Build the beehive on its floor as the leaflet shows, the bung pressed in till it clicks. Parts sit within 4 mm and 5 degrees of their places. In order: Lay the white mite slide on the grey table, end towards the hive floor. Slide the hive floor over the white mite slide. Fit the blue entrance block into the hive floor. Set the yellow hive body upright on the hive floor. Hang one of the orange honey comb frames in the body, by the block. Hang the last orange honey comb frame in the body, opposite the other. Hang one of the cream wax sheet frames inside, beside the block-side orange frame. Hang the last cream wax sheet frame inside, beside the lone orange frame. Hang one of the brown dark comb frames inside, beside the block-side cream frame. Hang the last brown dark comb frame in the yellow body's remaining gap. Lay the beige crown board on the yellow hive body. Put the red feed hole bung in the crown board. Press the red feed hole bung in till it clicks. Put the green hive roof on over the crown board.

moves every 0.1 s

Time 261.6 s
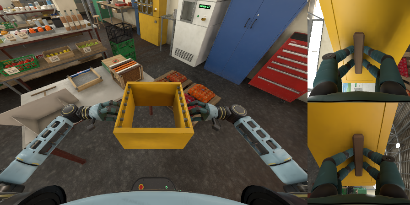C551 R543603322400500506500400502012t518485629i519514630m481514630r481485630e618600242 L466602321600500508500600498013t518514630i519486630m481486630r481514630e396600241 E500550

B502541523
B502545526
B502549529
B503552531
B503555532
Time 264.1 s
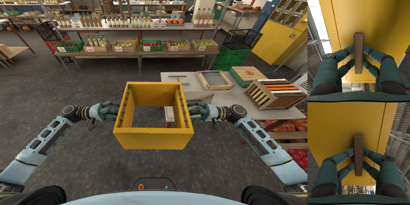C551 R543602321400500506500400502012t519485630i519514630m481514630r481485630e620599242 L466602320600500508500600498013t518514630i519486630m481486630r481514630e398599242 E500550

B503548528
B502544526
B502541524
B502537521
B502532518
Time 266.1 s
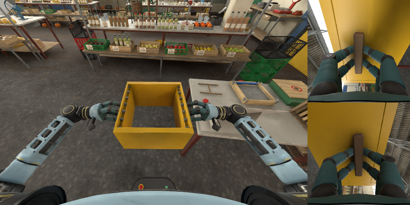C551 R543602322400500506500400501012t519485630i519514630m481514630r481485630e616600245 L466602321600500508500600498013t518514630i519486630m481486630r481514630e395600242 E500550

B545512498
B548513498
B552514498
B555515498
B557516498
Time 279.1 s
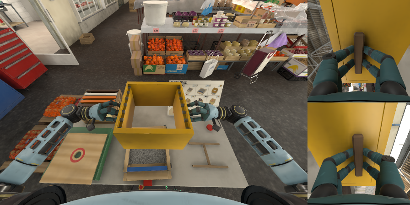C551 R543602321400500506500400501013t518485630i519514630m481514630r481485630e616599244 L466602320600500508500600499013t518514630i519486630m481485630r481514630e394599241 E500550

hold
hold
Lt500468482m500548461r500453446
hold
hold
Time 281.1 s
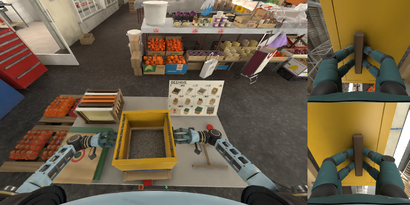C551 R532644307400500501500400502013t519485630i519514630m481514630r481485630e604611239 L455644303599499512501600498013t518515630i519486630m481485631r481514630e402606229 E500550

L500508498e503503503
hold
hold
hold
hold
R501504500 L502503500
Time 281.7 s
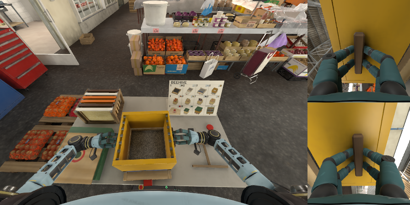C551 R532645307400501501499400502013t519485630i519513630m481514630r481485630e603612239 L455646303599499512501600498013t518515630i519486630m481485631r481514630e403607230 E500550

R502509501 L502508501
R502512501 L502511501
R501512500 L501511500
R501511499 L501511499
R500510499 L501510498
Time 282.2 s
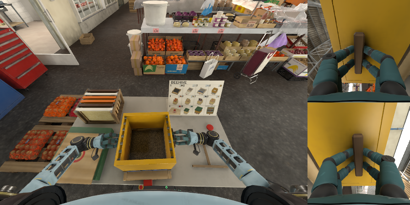C551 R533649308400500501500400502013t519485630i519514630m481514630r481485630e601613241 L455649303599499512501600498013t518515630i519486630m481485631r481514630e405609232 E500550

hold
R500503500 L500503500
hold
hold
hold
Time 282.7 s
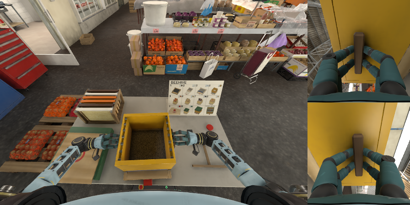C551 R533652308400500501500400501013t519485630i519514630m481514630r481486630e599614242 L455652304599499512501600499013t518514630i519486630m481485631r481514630e406610234 E500550

R500501499t500526486i500462474m500459469r500542465 L500501499t500475488i500541469m500540474r500459464
Rt500509497i500485494m500484493r500517492 Lt500491497i500517493m500516494r500482491
Rt500499500i500501500m500501500r500499500 Lt500501500i500499500m500499500r500501500
Rt500497500i500503500m500503500r500497500 Lt500503500i500497500m500497500r500503500
Rt500495500i500504500m500504500r500495500 L501501499t500505500i500496500m500496500r500505500
Rt500491500i500509500m500508500r500491500 Lt500510500i500492499m500492499r500510500
Rt500493501i500510500m500509500r500492501 Li500491500m500491500r500509501
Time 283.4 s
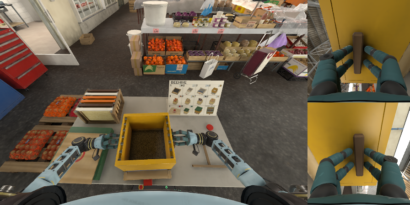C551 R533652308400500501500400502027t519477630i519520630m481522631r481479630e599614242 L455652304599499512501600499027t518522630i519478631m481478631r481521630e406610234 E500550

Ri500511501m500506501 Lt501508501i500491500m500494500r500506501
Ri500509501 Lt501506501i500497501m500498500
hold
R502499499t500499500 L499499499
R511499499 L489499498i500501500
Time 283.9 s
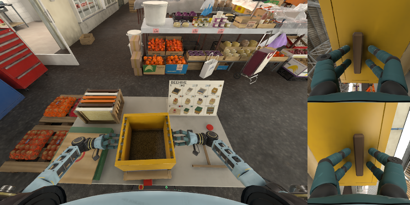C551 R533652308400500501500400502038t519475631i519529631m481526632r481475631e600614242 L455652304599500512501600499039t519528631i519473631m481474631r481525631e406610234 E500550

R522497501499501499500i500501500 L477500499499499501500t500500499i500503500m500502500r500498500
R531491506494504496500i500497500 L465500505495498506500t500493498i500510497m500510497r500490497
R535484512488507493500i500496500 L457501513490498511500t500497500i500501500m500501500r500501500
R536478518484509490500i500496500 L453501520486497515500i500498500m500498500e478480516
R536475521482510489500 L452501523484496517500e477478519
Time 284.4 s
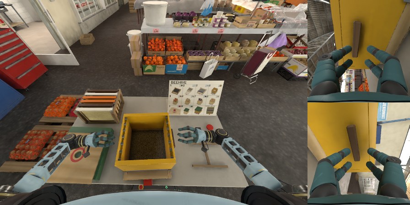C551 R544648312400507507493401512036t519474631i519527631m481526632r481475631e606609240 L442653307599510513492599490032t519525631i519477631m481477630r481523630e401606236 E500550

R535473523481511489500 L455500524483494518500
R534473522481511489500e532469501 L459498523484492518500t500495500i500505500m500504500r500496500
R533474521481512489500e531467503 L466495522485490518500i500505500m500504500
R532475520481512489500 L473493520487488518500t500495500r500495500
R529477518481512490500 L480490518489486517500t500496499i500505499m500505499r500495499
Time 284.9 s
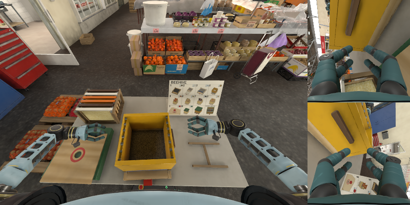C551 R557638321405527517482410539035t519474631i519526631m481526632r481475631e619597240 L426653316591536518471590466026t519521631i519479631m481478631r481521631e393597240 E500550

R527479516481513490500t500494500i500506500m500506499r500493500 L485489516490484517500t500486495i500521492m500521493r500479492
R524482514481514491500t500482500i500518500m500517499r500482500 L490488514491482516500t500495499i500507498m500507499r500493498
R522484511481514492500t500476500i500524500m500524499r500475500 L494486513492481516500t500503501i500496501m500497501r500503501
R519487508481515492500m500519500r500480500 L497485512493481516500m500490504r500510504
R517489506481515493500 L499485511494481516500i500492503
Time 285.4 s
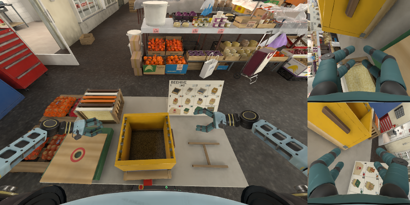C551 R568631328415546525481429567080t519451631i519547631m481547631r481452631e627584242 L421648323572561533462574445020t519519631i519483630m481483630r481517630e385585235 E500550

R514492503481516493500m500505500 L500485511495481515500m500497501
R511494501482517494500 L501485512495480515500
R509496499482517494500 L501485511494480515500
R507498497483517495500 L502485511494481515500
R505499495483518495500 L501485510494481514500
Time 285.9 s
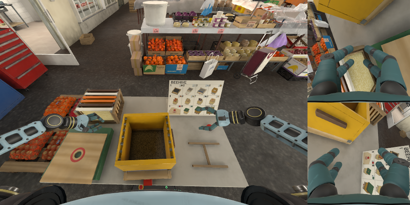C551 R572630328425559529492447585084t519450631i519550631m481550631r481450631e631570243 L421644328549576542463562431023t519519631i519481631m481481631r481519631e379566238 E500550

R504501493483518496500 L499485511494480513500
R502502491483519496500 L497485510493479513500
R501503490483519496500 L494486509493478513500
R500503491484519496500 L491488508492478512500
R500502492484519497500 L489489507492477511500
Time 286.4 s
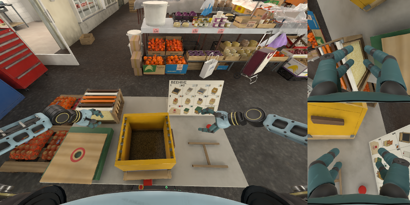C551 R573631326438572532515470594084t519450631i519550631m481550631r481450631e633557245 L419639332520588543476547415023t519519631i519481631m481481631r481519631e379567240 E500550

R501500494485520497500 L488490506491477509500
R502498496485520497500e500488502 L487492503490477508500
R502497498486521498500 L485493501489477506500
R503495501487522498500 L484494499488477504500
R504492503488523499500 L482496497488478502500
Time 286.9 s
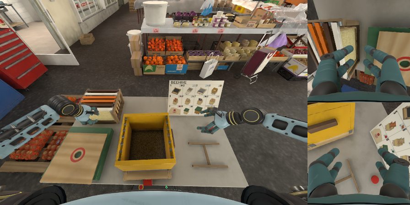C551 R574631325450580533541488590084t519450631i519550631m481550631r481450631e633552246 L412636333500595532501532405023t519519631i519481631m481481631r481519631e382577244 E500550

R505490506489524499500 L480497495488478501500
R505487508491524499500e498485507 L478499493488478499500
R505485511492524500500e497482510 L477500491488477498500
R506483514494525500500e496480511 L476501490488477497500
R507481516495525501500e494478513 L475501489488478496500
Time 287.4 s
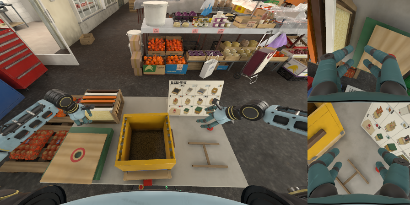C551 R577626329463585538568497573084t519450631i519550631m481550631r481450631e632546249 L403636330495599515532516406023t519519631i519481631m481481631r481519631e384580248 E500550

R508479519496525501500e494476512 L475502489489479495500
R508476521497525500500e491475516 L475501489489479495500
R509475523498525500500e491475515 L478501490491482496500
R509475524500524500500e490476515 L483501492493486497500
R508478521501521500500 L490501494
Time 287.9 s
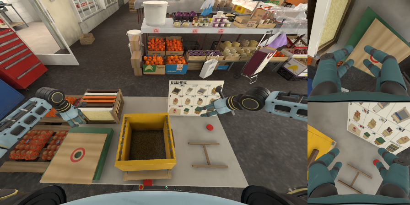C551 R580617339477586545589500546084t519450631i519550631m481550631r481450631e629536254 L395637326499600501554501416023t519519631i519481631m481481631r481519631e384580249 E500550

R506482516501516500500 L495500497498496499500
R504488509501510500500
hold
R501497501
hold
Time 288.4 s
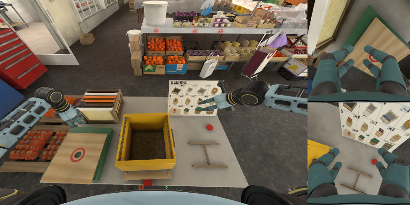C551 R582613342482586548593500536084t519450631i519550631m481550631r481450631e627532256 L394637325500600500556500417023t519519631i519481631m481481631r481519631e384581249 E500550

hold
hold
B499502497
B498510488
B497521476
R497498498500500500500 B495532463
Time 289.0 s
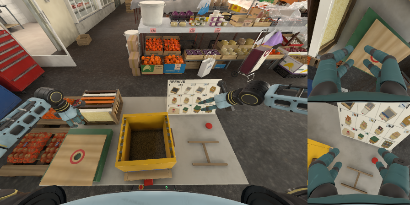C551 R581614342482586548593500536084t519450631i519550631m481550631r481450631e625532256 L393636325499600500556500417023t519519631i519481631m481481631r481519631e382580249 E500550

R495498498 L495502498 B493541453
B493549444
B493555436
B492560431
B492562429
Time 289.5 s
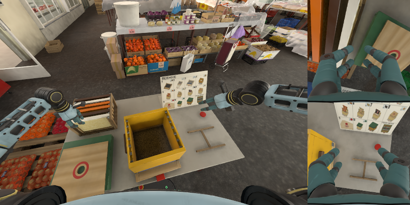C551 R582613343482586548593500536084t519450631i519550631m481550631r481450631e626533257 L394637325500600500556500417023t519519631i519481631m481481631r481519631e384581249 E500550

B492561429
B493559431
B493555436
B493548444
B494540453
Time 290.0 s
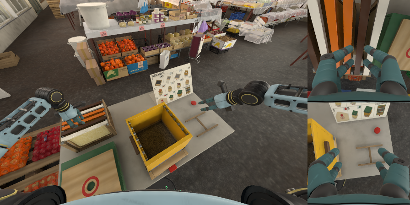C551 R582613343482586548593500536084t519450631i519550631m481550631r481450631e628532257 L394637326500600500556500417023t519519631i519481631m481481631r481519631e386581250 E500550

B495531463
B496521475
B498510488
hold
hold
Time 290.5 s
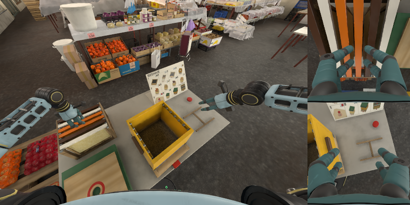C551 R582613343482586548593500536084t519450631i519550631m481550631r481450631e628533257 L395637325500600500556500417023t519519631i519481631m481481631r481519631e386581250 E500550

hold
hold
hold
L497509498
L497517499
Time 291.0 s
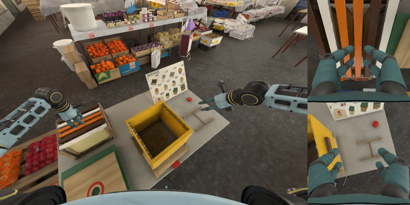C551 R582613342482586548593500536084t519450631i519550631m481550631r481450631e627532256 L394638325500600500556500417023t519519631i519481631m481481631r481519631e385581249 E500550

L498524499
L498526499
L498525498
L499521498
L500514498
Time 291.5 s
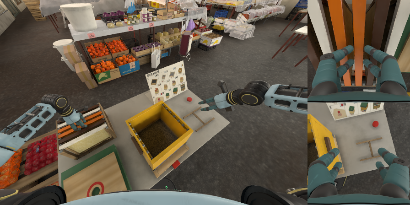C551 R582613342482586548593500536084t519450631i519550631m481550631r481450631e627532256 L393647325500600500556500417022t519519631i519481631m481481631r481519631e386584249 E500550

hold
L500504499
Lt500488495i500521491m500521491r500480491
Lt500474487i500540475m500540475r500461475
Lt500465477i500549457m500549457r500451457
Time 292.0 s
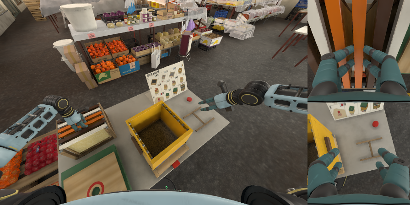C551 R582613343482586548593500536084t519450631i519550631m481550631r481450631e626532257 L393648325500600500556500417017t519516629i519484630m481484630r481516630e386585249 E500550

Li500548458m500547459r500452458
hold
Lt499467479
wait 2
L500490499
L500478499
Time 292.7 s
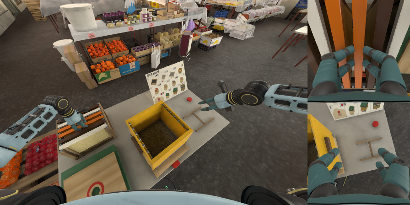C551 R582613343482586548593500536084t519450631i519550631m481550631r481450631e626532257 L393649325500600500556500417015t518515629i519485630m481484630r481515630e386585249 E500550

L500458499
L500441499
L501428498
L501423498
L501422498
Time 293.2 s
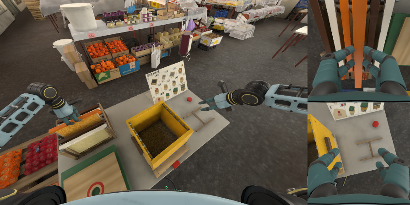C551 R582613342482586548593500536084t519450631i519550631m481550631r481450631e627532256 L393627325500600501556500417015t518515629i519485630m481484630r481515630e383577249 E500550

L501423498e496479511
L502423499e497476514
L506425500e498474516
L521435503e503481524
L539449508e508488531
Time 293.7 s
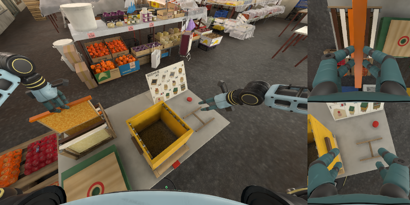C551 R582613342482586548593500536084t519450631i519550631m481550631r481450631e627532256 L394601326500600500556500417015t518515629i519485630m481484630r481515630e382568254 E500550

L555468513e512492536
L565482517e516493540
L570492518500499500500e518491540
L572495518e521490541
L572497516e523487540
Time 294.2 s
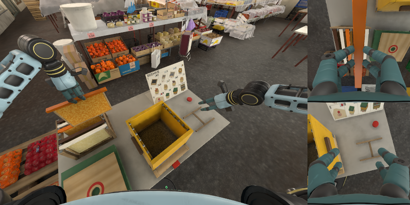C551 R582613342482586548593500536084t519450631i519550631m481550631r481450631e627532256 L416592332500600500557500418015t518515629i519485630m481484630r481515630e388565269 E500550

L573497515e526484540
L574497512t501468480m500547458r500453459e528481538
L574497508e530481536
Re500501501 L574498503500499499500e532480534
L574498497e534485532
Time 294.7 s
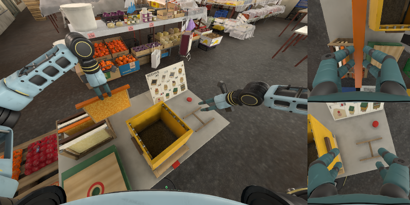C551 R582614342482586548593500536084t519450631i519550631m481550631r481450631e627532256 L445592338499600500557500418015t519515629i519485630m481485630r481515630e398559284 E500550

L573498491e536490530
L573497485501499499500e538493528
L571497478e538488524
L570498472e538489522
L567498466e537491519
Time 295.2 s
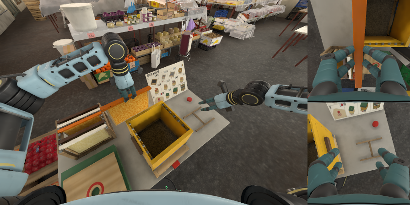C551 R582613342482586548593500536084t519450631i519550631m481550631r481450631e627533255 L476591333499600500558501419015t519515629i519485630m481485630r481515630e412553295 E500550

L564498461e540495518
L562498457e541496516
L560498455500499499500e541498514
L559498454e544496512
Re499499502 L558498453499499499500
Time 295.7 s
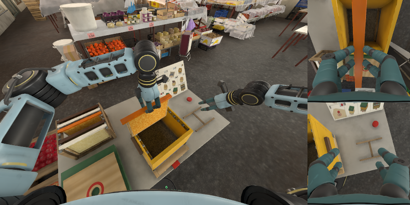C551 R582613342482586548593500536084t519450631i519550631m481550631r481450631e626533256 L501591318499600501559501419015t519515629i519485630m481485630r481515630e428551301 E500550

L557498454
L554497456
L545497462
L535497470
L521498480
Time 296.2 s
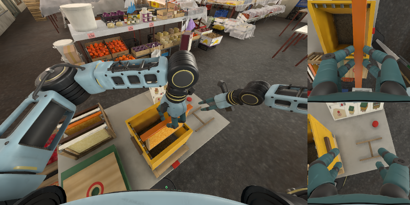C551 R581613342482586548593500536084t519450631i519550631m481550631r481450631e626532256 L521591303499600500559501419015t519515629i519485630m481485630r481515630e446549304 E500550

L510498489
hold
hold
hold
hold
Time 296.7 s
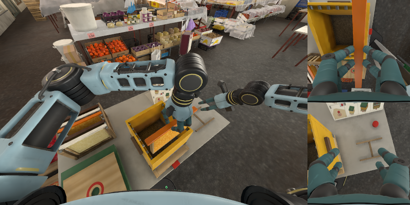C551 R581613342482586548593500536084t519450631i519550631m481550631r481450631e626532256 L524592300500600500559500419015t519515629i519485630m481485630r481515630e449549304 E500550

L499508499500499499500
L499520499
L499537499499499498500
L498549499498500498500
L498558499497500497500
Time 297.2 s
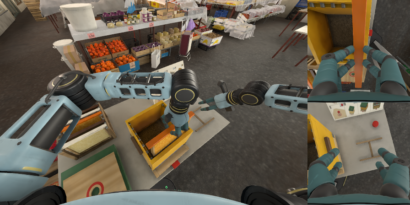C551 R581613342482586548593500536084t519450631i519550631m481550631r481450631e626532256 L524604301501600498560498420015t519515629i519485630m481485630r481515630e448555304 E500550

L498562499496500497500
L498561498496500497500
L498558498497500497500
L499548498498500498500e497523496
L499538498e499516497
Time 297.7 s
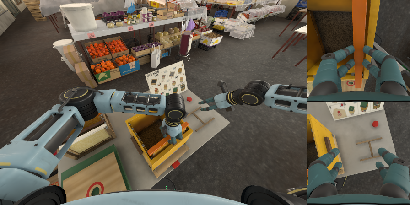C551 R581613342482586548593500536084t519450631i519550631m481550631r481450631e626532256 L524628300504600494560492420015t519515629i519485630m481484630r481515630e445568303 E500550

L499529498
L499521499
L499513499500500499500
hold
hold
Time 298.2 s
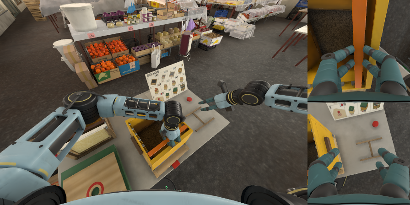C551 R581613342482586548593500536084t519450631i519550631m481550631r481450631e626532256 L524635300505600493560492420015t519515629i519485630m481484630r481515630e446571302 E500550

hold
hold
L499500499498500499500t499475487i500540471m500540471r500460472
L498500501496500497500t500491496i500516493m500516493r500484493
L497501502492500494500t500501500i500499500m500499500r500501500
L497502502489500492500
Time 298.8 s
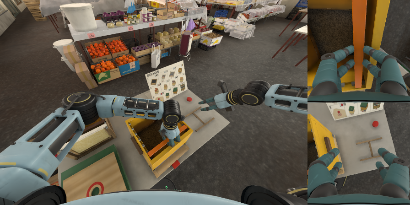C551 R581613342482586548593500536084t519450631i519550631m481550631r481450631e626532256 L524636301507599490559487421017t519517629i519483630m481483630r481516630e444572302 E500550

L497502502486500489500t500502500i500498500m500498500r500502500
L497503502484500488500t500500499i500499500m500499500r500500499
L497503502484499488500t500503500i500496500m500496500r500503500
L497502502486499490500t500502500i500497500m500497500r500504500
L498499501490500493500
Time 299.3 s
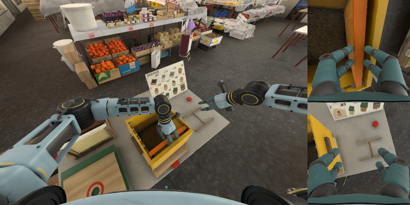C551 R581613342482586548593500536084t519450631i519550631m481550631r481450631e626532256 L524637302522593470556463426024t519520629i519480630m481480630r481520630e438578299 E500550

L498494500494500495500i500498500m500498500r500503500
L499484498t500503501i500497500m500497500r500503500
L498475499t500500502i500501501m500501501r500498501
L491468503500500500500t500494499i500514496m500514496r500486496
L482467509501500501500t500499501i500502501m500502501r500497501
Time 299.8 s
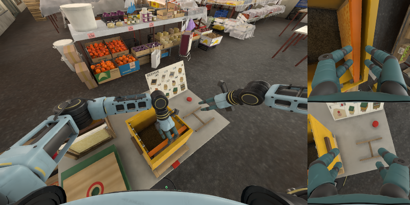C551 R581613342482586548593500536084t519450631i519550631m481550631r481450631e626532256 L524632302526590465554457428027t519521630i519478631m481478631r481522631e435578299 E500550

L466475518502501502500t500488496i500519493m500519493r500481493e476482501
L452487526504501503500t500503502i500495502m500495502r500505502e468484497
L442495531504501503500e463488493
L438499534505501504500e462490490
L436500534505501504500e464490489
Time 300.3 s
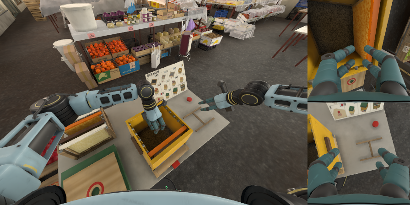C551 R581613342482586548593500536084t519450631i519550631m481550631r481450631e626532256 L506625312523592469555462426021t519520631i519482631m481482631r481518631e423572298 E500550

L435501533506501504500e464490487
L434502531506501504500e465491485
L432502528506500505500e467491484
L431501525505500505500e467490482
L430501522505501505500
